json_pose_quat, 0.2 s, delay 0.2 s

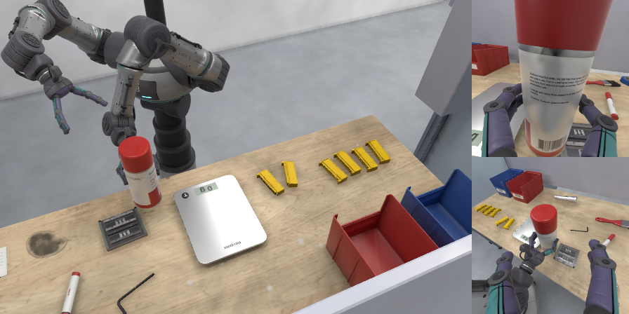R 402 78 271, 17 80 -57, 98 -21 0, 83, tips 0 -50 96, 8 49 97, -8 49 97. L 408 190 137, 64 76 -9, 77 -64 1, 59, tips 0 36 96, 8 -34 97, -8 -34 97. Camera 838 591 785, -63 -26 -73, -38 93 0
{"right": {"position": [0.402, 0.078, 0.271], "rotation": [0.290, -0.689, -0.559, -0.359], "gripper": 0.083, "thumb": [0.000, -0.050, 0.096], "index": [0.008, 0.049, 0.097], "middle": [-0.008, 0.049, 0.097]}, "left": {"position": [0.408, 0.190, 0.137], "rotation": [0.284, -0.668, -0.315, -0.612], "gripper": 0.059, "thumb": [0.000, 0.036, 0.096], "index": [0.008, -0.034, 0.097], "middle": [-0.008, -0.034, 0.097]}}

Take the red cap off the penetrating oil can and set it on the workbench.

{"right": {"position": [0.402, 0.078, 0.272]}, "left": {"position": [0.409, 0.122, 0.130], "rotation": [0.254, -0.686, -0.279, -0.622], "gripper": 0.044, "thumb": [0.000, -0.006, 0.082], "index": [0.008, 0.000, 0.088], "middle": [-0.008, 0.001, 0.088]}}
